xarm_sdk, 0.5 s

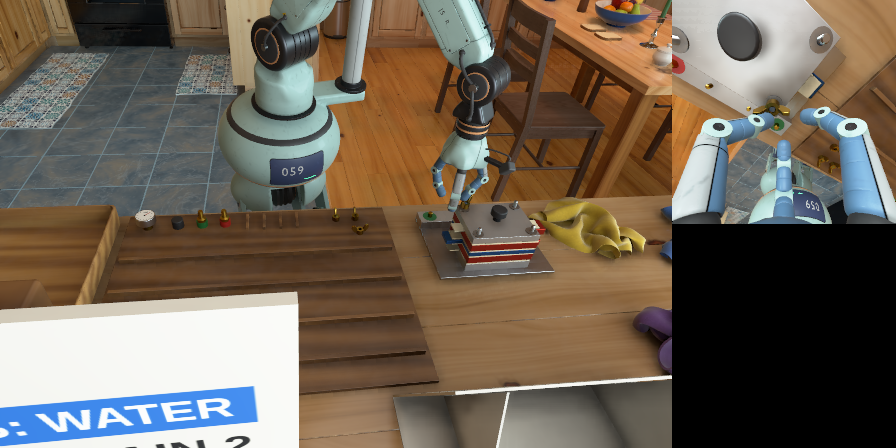R 415 223 123, 0 0 -100, -15 -99 0, 37, tips 0 -21 144, 25 15 147, -25 14 147. Base. Camera 1040 -329 681, -70 32 -63, 38 92 5
arm.set_servo_cartesian([415.5, 223.0, 122.7, -179.8, 0.2, -8.8])
arm.set_gripper_position(222)
arm.move_thumb(0.0, -21.4, 144.1)
arm.move_index(25.2, 15.0, 146.6)
arm.move_middle(-25.0, 14.5, 146.7)
base.move(0.0, 0.0, 0.0)

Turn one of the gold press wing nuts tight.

arm.set_servo_cartesian([442.5, 214.9, 121.5, -179.8, 0.3, -8.7])
arm.set_gripper_position(267)
arm.move_thumb(0.0, -33.2, 147.6)
arm.move_index(25.8, 15.0, 146.3)
arm.move_middle(-25.3, 14.2, 146.7)
base.move(-0.1, 0.0, 0.0)
